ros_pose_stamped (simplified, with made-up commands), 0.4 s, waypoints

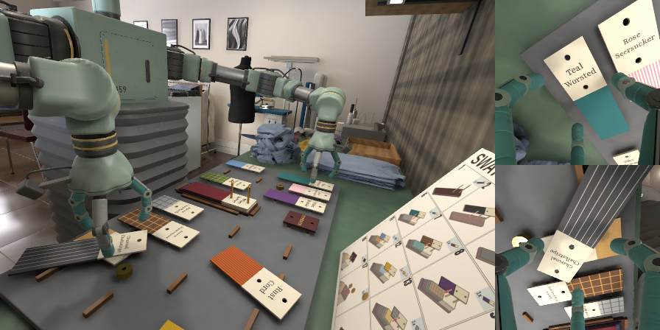R 333 -254 58, -1 7 -100, -71 70 5, 92, tips 0 -55 147, 46 27 146, -46 27 146. L 605 295 54, 0 0 -100, 0 -100 0, 92, tips 0 55 147, 47 -27 146, -47 -27 147. Base. Camera 693 -481 330, -39 86 -34, 90 44 8
right_pose: {position: {x: 0.3325, y: -0.2536, z: 0.0583}, orientation: {x: -0.383, y: 0.923, z: 0.032, w: 0.009}}
right_gripper: {position: 0.0920}
right_thumb: {thumb_x: 0.0000, thumb_y: -0.0546, thumb_z: 0.1466}
right_index: {index_x: 0.0465, index_y: 0.0270, index_z: 0.1465}
right_middle: {middle_x: -0.0463, middle_y: 0.0271, middle_z: 0.1461}
left_pose: {position: {x: 0.6050, y: 0.2947, z: 0.0539}, orientation: {x: 1.000, y: -0.001, z: -0.001, w: 0.001}}
left_gripper: {position: 0.0923}
left_thumb: {thumb_x: 0.0000, thumb_y: 0.0547, thumb_z: 0.1468}
left_index: {index_x: 0.0466, index_y: -0.0272, index_z: 0.1465}
left_middle: {middle_x: -0.0466, middle_y: -0.0268, middle_z: 0.1468}
base: {forward: 0.0000, left: 0.0000, turn_left: 0.000}

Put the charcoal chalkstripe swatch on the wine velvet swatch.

right_pose: {position: {x: 0.3338, y: -0.2522, z: 0.0436}, orientation: {x: -0.383, y: 0.923, z: 0.033, w: 0.013}}
right_gripper: {position: 0.0919}
right_index: {index_x: 0.0464, index_y: 0.0273, index_z: 0.1464}
left_pose: {position: {x: 0.6050, y: 0.2949, z: 0.0539}, orientation: {x: 1.000, y: -0.001, z: -0.001, w: 0.001}}
left_gripper: {position: 0.0929}
left_thumb: {thumb_x: 0.0000, thumb_y: 0.0556, thumb_z: 0.1468}
left_index: {index_x: 0.0468, index_y: -0.0277, index_z: 0.1464}
left_middle: {middle_x: -0.0470, middle_y: -0.0275, middle_z: 0.1467}
base: {forward: 0.0002, left: 0.0001, turn_left: 0.000}
